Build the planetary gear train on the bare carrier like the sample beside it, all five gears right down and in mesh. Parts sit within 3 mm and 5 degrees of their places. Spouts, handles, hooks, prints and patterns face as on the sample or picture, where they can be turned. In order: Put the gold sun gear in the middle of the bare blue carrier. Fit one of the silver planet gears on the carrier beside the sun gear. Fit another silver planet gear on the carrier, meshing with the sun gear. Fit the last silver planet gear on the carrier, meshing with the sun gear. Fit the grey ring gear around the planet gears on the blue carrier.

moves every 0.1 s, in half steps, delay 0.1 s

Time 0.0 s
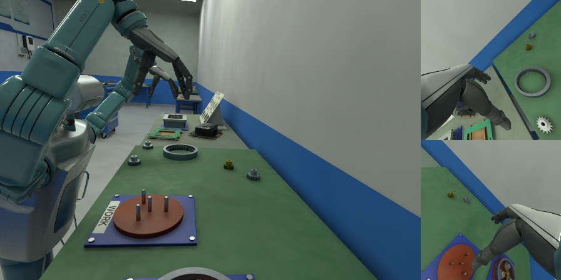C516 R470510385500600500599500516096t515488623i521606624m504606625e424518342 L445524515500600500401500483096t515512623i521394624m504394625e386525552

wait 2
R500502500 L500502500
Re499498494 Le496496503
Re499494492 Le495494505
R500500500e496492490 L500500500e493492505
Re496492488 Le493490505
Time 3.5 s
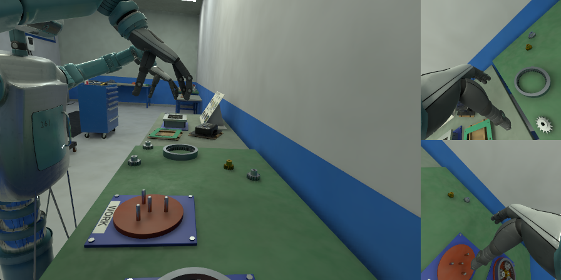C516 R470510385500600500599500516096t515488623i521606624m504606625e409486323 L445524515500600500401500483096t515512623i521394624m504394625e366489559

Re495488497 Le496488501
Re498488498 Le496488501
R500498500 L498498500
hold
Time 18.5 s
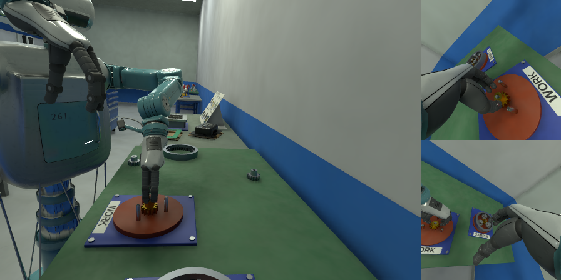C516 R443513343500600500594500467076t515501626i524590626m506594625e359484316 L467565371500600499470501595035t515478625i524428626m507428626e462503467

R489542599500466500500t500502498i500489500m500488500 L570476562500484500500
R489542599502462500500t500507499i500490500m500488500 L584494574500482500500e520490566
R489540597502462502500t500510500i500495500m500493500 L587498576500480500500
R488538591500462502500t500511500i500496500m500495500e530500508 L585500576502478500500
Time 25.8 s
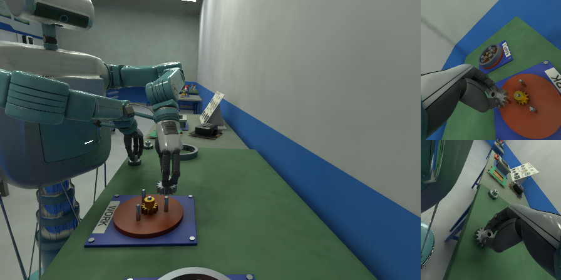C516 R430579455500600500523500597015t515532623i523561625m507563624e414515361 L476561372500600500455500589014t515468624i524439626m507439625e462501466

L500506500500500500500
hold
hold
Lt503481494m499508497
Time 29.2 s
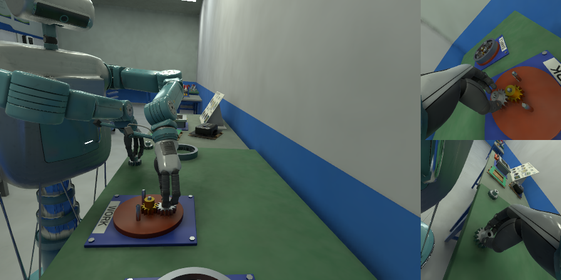C516 R430579454500600500523500597014t515532623i523561625m505562624e414515361 L476569372502600498455502589029t515476624i524431626m506431625e462505466

R500456500 L509440533t500501500
R500434500e501454496 L516462562502502500500
R507420491500498500500e498446486 L525484585502504500500
R512418472e489450471 L527496593500506502500
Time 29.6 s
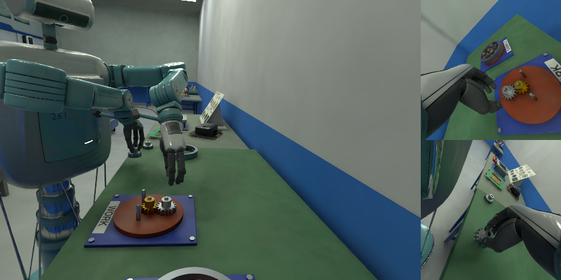C516 R430566454500600500522500597014t515533623i523561625m505562624e414507360 L480560384503600499456502590031t515476624i524430626m506430625e466499478

R522436444500498502500e479468453 L527500595
R532462420 L527500595502504502500
R538486405500498500500t502526490i498486495m501486493 L525500593502506502500
R539496401500496500500 L527500593502506502500e497496587
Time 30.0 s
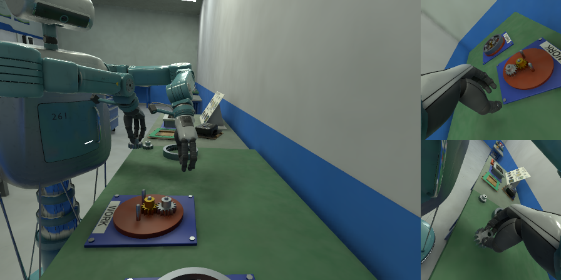C516 R436557438500600500521500598014t515532623i523561625m505562624e408504347 L485560404502600499459502591031t515476624i524430626m506430625e468499498

R541500399 L527500595502504502500e493496584
R541500399498496500500 L527500595502504502500e487500587
R541500399t502526490i499488495 L526500591502504502500e484506579
R539498401 L526500587500504502500e481504572
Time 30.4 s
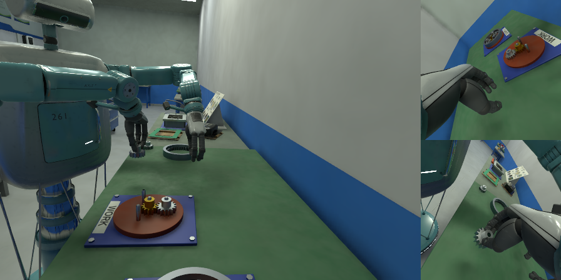C516 R445557417500600500519500598015t514532624i523561625m507562624e399507336 L491560424501600500462501593031t515476624i524430626m506430625e466499516

R539498399500498500500t502524491i498489496m498487494 L520500574
R541500399500496500500 L514500552502502500500
R541500399 L509500529
R541498401498498500500 L504500512
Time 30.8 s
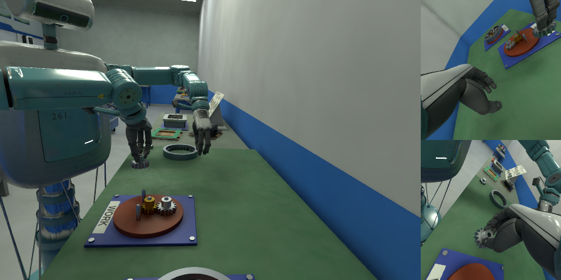C516 R453557395500600501517499599015t513532624i523560625m506562624e394510331 L494560436501600500464500593031t515477624i524430626m506430625e463500526

R535502410498498500500
R529508427t504525491e498500498 L500500500
R521514450
R512518474
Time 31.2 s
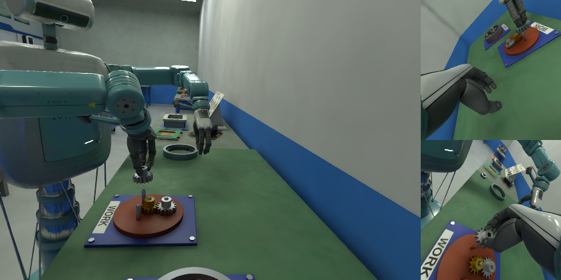C516 R460559379499600501516500599014t514532624i523561625m505562624e393511330 L494560436501600500464500593031t515477624i524430626m506430625e462500526

R503518491
R500514498
R500508500
Rt503523491
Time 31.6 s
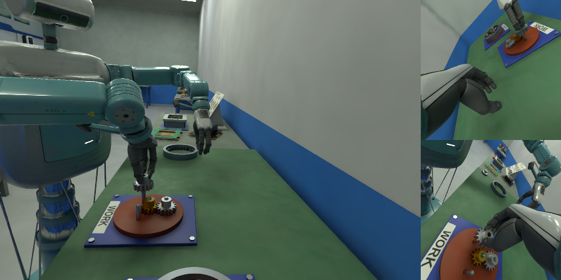C516 R460562378499600500516500599014t514532624i523561625m505562624e393513330 L494560436501600500464500593031t515477624i524430626m506430625e462500526

R500500502
hold
R500498500500498500500
hold
R500498500
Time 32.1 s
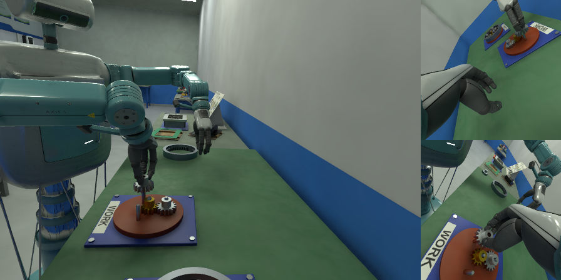C516 R460563378499600500515500599014t514532624i523561625m505562624e393513331 L494560436501600500464500593031t515477624i524430626m506430625e462500526

R498502502500502500500
R498506502498506502500
R498512502498506502500
R500516502498504500500
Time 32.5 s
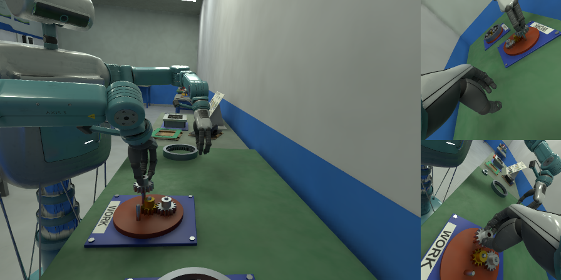C516 R460564378498600499518501598014t514532624i523561625m505562624e393514331 L494560436501600500464500593031t515477624i524430626m506430625e462500526

R500522500
R500526500
R500526500
R500522500
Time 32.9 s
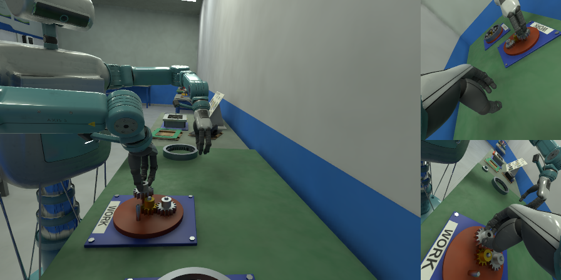C516 R460569378498600499519501598014t514532624i523561625m505562624e393516331 L494560436501600500464500593031t515477624i524430626m506430625e462500526

R500520500
R500518500
R500512500
hold
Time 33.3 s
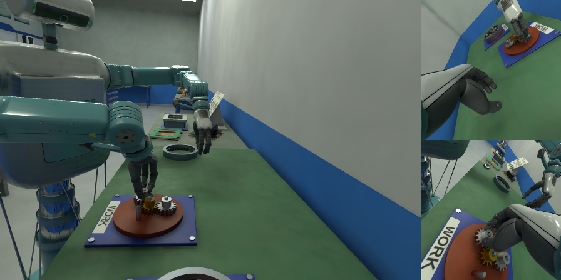C516 R460573378499600499519502598014t514532624i523561625m505562624e393519331 L494560436501600500464500593031t515477624i524430626m506430625e462500526

hold
hold
R498502500t502512496i499494498m500493497
Rt500501500i500499500m500499500
R500500500t500499500i500501500m500501500
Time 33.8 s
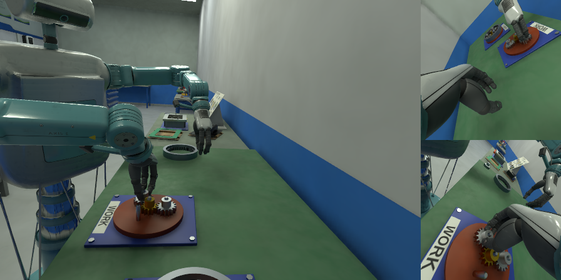C516 R460574378499600499519501598016t514531624i523561625m505562624e393519331 L494560436501600500464500593031t515477624i524430626m506430625e462500526

Rt500499500i500502500m500502500
Rt500499500i500502500m500502500
Rt500498500i500503500m500503500
Rt501495500i500506500m500505500
Ri500505500m501504501
Rt501497500m501502501
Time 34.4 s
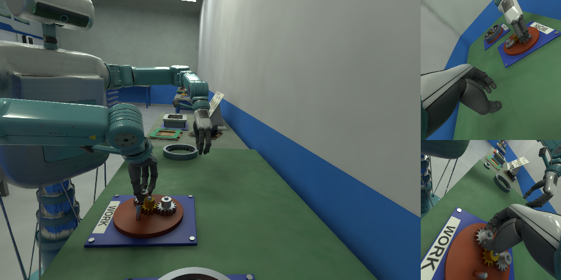C516 R460574378499600499519502598025t514526624i523566625m506567624e393519331 L494560436501600500464500593031t515477624i524430626m506430625e462500526

hold
R500494500
R500480500e501484496
R500460500e499476494
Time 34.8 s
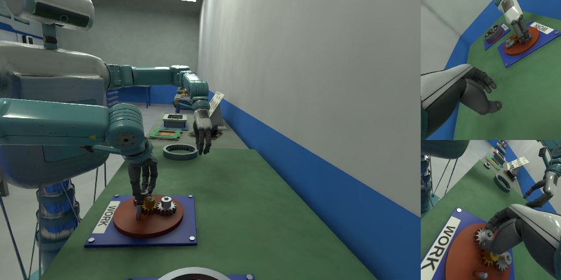C516 R460573378499600499519501598029t515525624i523569625m506568625e393517331 L494560436501600500464500593031t515477624i524430626m506430625e463500526

R500442500e499468494
R500440500
R500454500
R500472500
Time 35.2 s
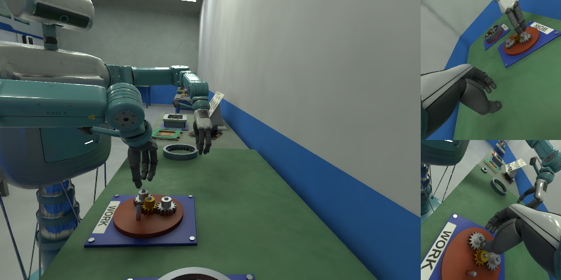C516 R460562378499600499519502598029t515525624i523569625m506568625e393512330 L494560436501600500464500593031t515477624i524430626m506430625e463500526

R500488500
R500496500
hold
hold
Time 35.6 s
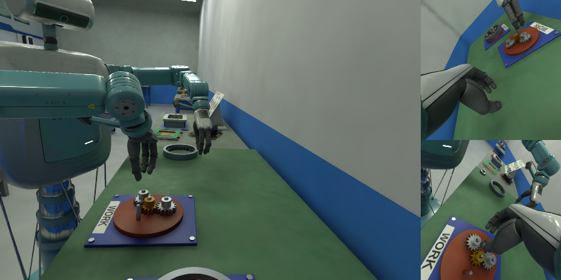C516 R460559378499600499519502598029t515525624i523569625m506568625e393511330 L494560436501600500464500593031t515477624i524430626m506430625e463500526

B500501504
B499503514
B498507527
B496511541
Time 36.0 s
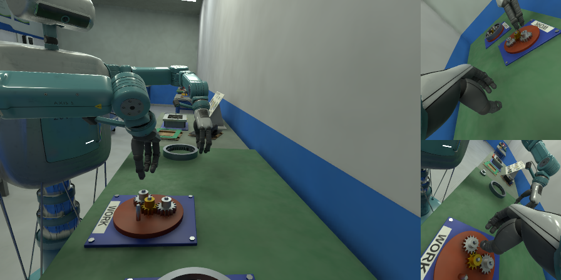C516 R463559384499600499515501599029t515525624i523569625m506568625e399511333 L495560443501600501460500592031t515476624i524430626m506430625e459500532

B495514553
B495515562
B495517567
B494518570
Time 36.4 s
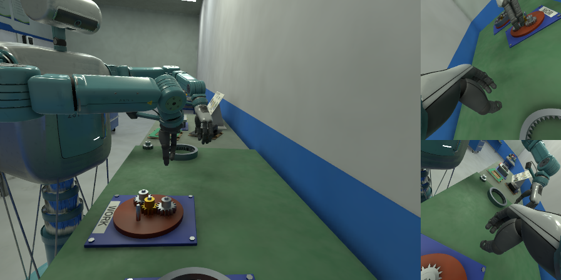C516 R474559413499600499496501600029t515525624i523569625m506568625e420511351 L494560477501600501444500583031t515476624i524430626m506430625e443500557

B494518570
B494516567
B494515561
B495513552
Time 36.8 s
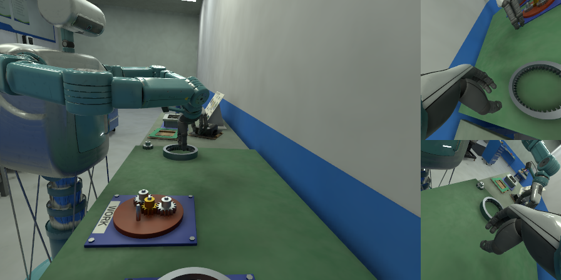C516 R479559447499600498475502597029t515525624i523569625m506568625e439511375 L485560514500600501428500569031t515476624i524430626m506430625e418500582

B497510540
B498506527
B499503513
hold
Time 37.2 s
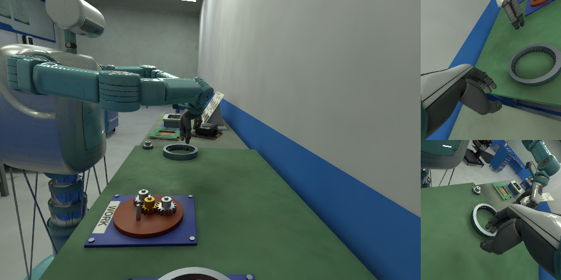C516 R479559462499600498467502594029t515525624i523569625m506568625e445511386 L479560529500600500422500562031t515477624i524430626m506430625e406500590

hold
hold
hold
R489500510500502500500t500499500i500501500m500502500 L492500489498506498500
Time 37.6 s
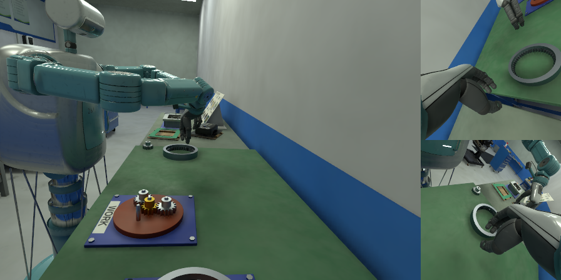C516 R479559461499600498467502594029t515525624i523569625m506568625e445511386 L479560528500600501422500562031t515477624i524430626m506430625e407500590

R475500522500506500500t500495500i500506500m500506500 L484500476496516499500
R454502542500512500500 L479500467493524497500
R436502556500516500500 L476500463491530495500
R424502568502522500500 L474500464491534495500
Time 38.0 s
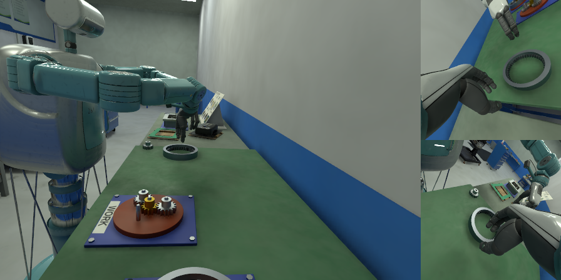C516 R470560469499600498474502597039t515520624i523574625m506574625e445511386 L475560522502600496433504574031t515476624i524430626m506430625e406502590

R418500573502528500500e506478515 L476500465491536493500
R416502574502530500500e508470523 L476504465491536493500
R417502576502530500500 L479510467489536496500
R415500576502532500500 L479518471489536496500
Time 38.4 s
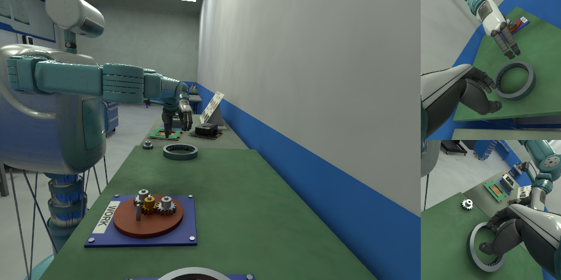C516 R452560485500600499495501600039t514520624i523575625m506574625e447505391 L470561514505599488455513588031t515476624i524430626m506430625e407506590

R417502576502532502500 L482528474491536495500
R416506574502530502500 L487538482491534495500
R422512571502528500500 L492546489491530495500
R440532556502522500500 L497540494493520497500
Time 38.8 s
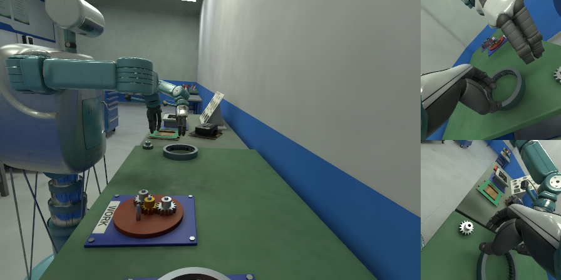C516 R435561501500600499516500599039t515520624i523575625m506574625e449503407 L467568510504598480479520596031t515476624i524430626m506430625e409515588

R461550536502518500500 L500530500498510498500
R480548517 L500518500
R493534505500504500500 L500512500e504496499
R500522500e500510502 L500506500e504494499
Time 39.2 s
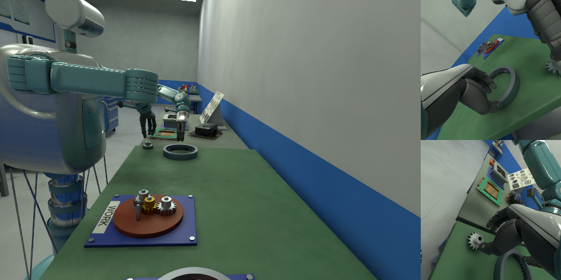C516 R429570506500600500524500597039t515520624i523575625m506574625e449511415 L467573510504598479483521596031t515477624i524430626m506430625e410518587

R502514500
R502506500 L500500500
R500504500
hold
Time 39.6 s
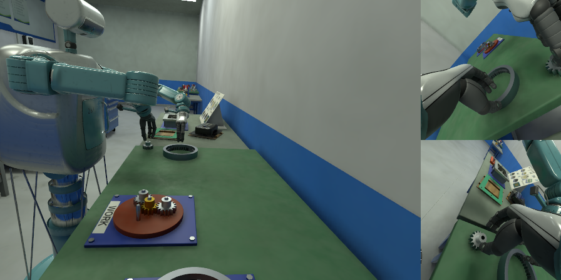C516 R429572506500600500524500597039t515520624i523575625m506574625e449511415 L467574510504598479483521596031t515477624i524430626m506430625e410518587

R500502500
hold
hold
hold
Re497534492
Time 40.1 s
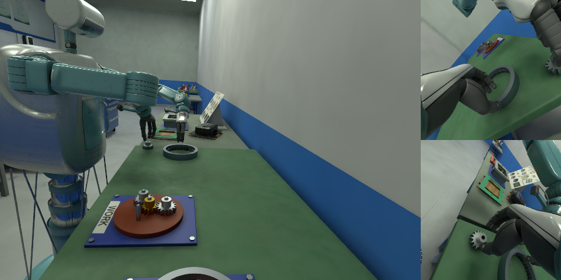C516 R429573506500600500524500597039t515520624i523575625m506574625e449511415 L467574510504598479483521596031t515477624i524430626m506430625e410518587

Re492568487
Re486584488
Re481586493
R500500500e475584498
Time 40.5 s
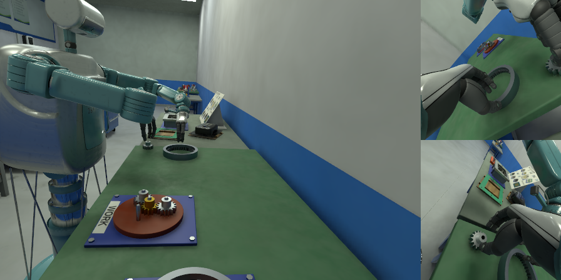C516 R429573506500600500524500597039t515520624i523575625m506574625e446527413 L467574510504598479483521596031t515477624i524430626m506430625e410518587

Re470582503
Re465580507
Re459576510
Re456572515
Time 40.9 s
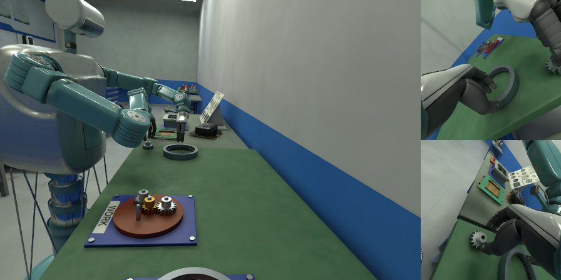C516 R429572506500600500524500597039t515520624i523575625m506574625e439544414 L467573510504598479483521596031t515477624i524430626m506430625e410518587

R500500500500502500500e454566517
R500500500e468544515
hold
hold
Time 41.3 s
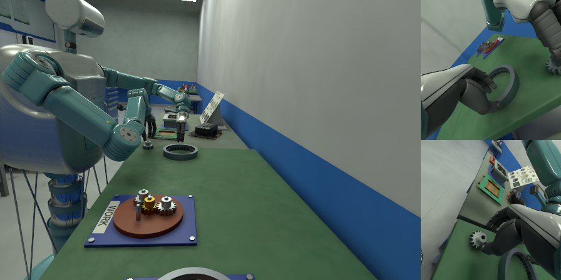C516 R429573506500600500525500597039t515520624i523575625m506574625e432554417 L467574510504598479483521596031t515477624i524430626m506430625e410518587

R500502500
R500512500
R502522500t501503500i500498500m500497500
R502528500t501509500i500492500m500492500
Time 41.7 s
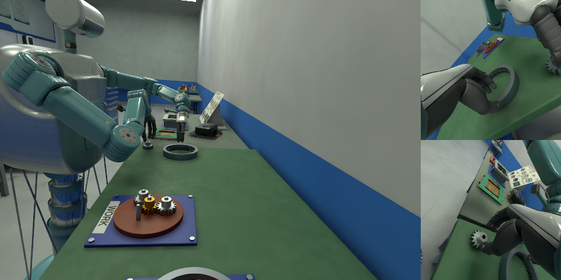C516 R429575506500600500525500597039t515520624i523574625m506574625e432555416 L467574510504598479483521596031t515477624i524430626m506430625e410518587

R500528500t500512500i500489500m500488500
R500518500t500511500i500489500m500488500
Rt500502500i500499500m500498500
Rt501512496i499495498m500495497
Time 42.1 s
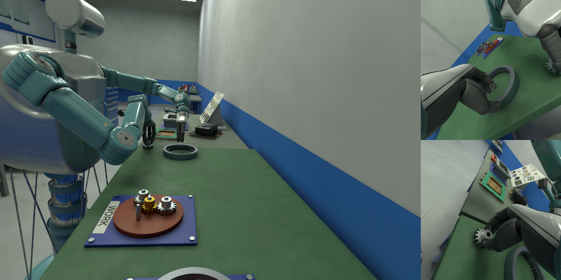C516 R429579506500600500525500597019t515530625i524564625m507563626e431556415 L467573510504598479483521596031t515477624i524430626m506430625e410518587

Rt503525490i498490496m499490494
Rt504534484i498484494m499485492
Rt503531486
Rt503531486i498483494m499484493
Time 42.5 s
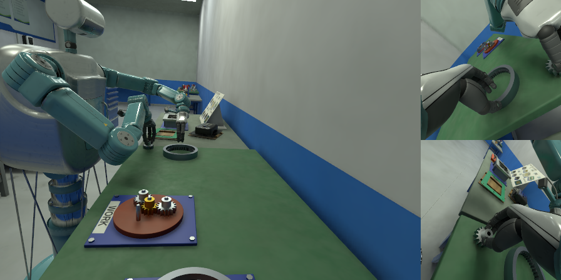C516 R429579506500600500525500597014t516534623i524563624m506563624e431556415 L467574510504598479483521596031t515477624i524430626m506430625e410518587

Rt503530486
hold
hold
R500484500t504527488i498486495m501486494
